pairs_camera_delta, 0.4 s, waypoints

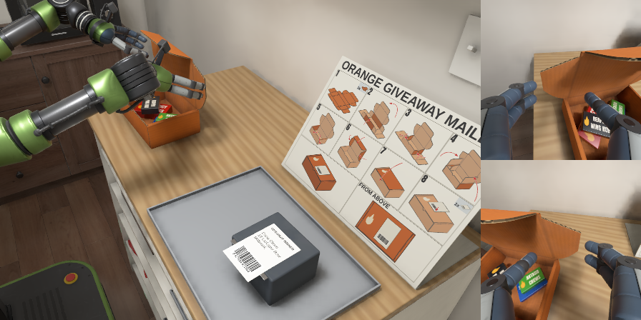R -135 -187 968, 54 -1 84, 77 39 -50, 73, tips 0 -46 146, 12 44 147, -12 44 147. L -294 -334 1156, 82 25 51, 28 60 -75, 73, tips 0 45 146, 12 -44 147, -12 -45 146. Base. Camera 624, 1 -79 -62

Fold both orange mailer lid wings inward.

R: position x=+25 y=-12 z=+14 rotation rx=-0.9 ry=-4.1 rz=-3.1 grip=+1 thumb thumb_x=+0 thumb_y=+0 thumb_z=+0 index index_x=+0 index_y=+0 index_z=+0 | L: position x=+26 y=-12 z=+14 rotation rx=+0.0 ry=+3.7 rz=+3.7 grip=+1 thumb thumb_x=+0 thumb_y=+1 thumb_z=+0 index index_x=+0 index_y=+0 index_z=+0 middle middle_x=+0 middle_y=-1 middle_z=+0 | base forward=+0 left=+0 turn_left=+0.0
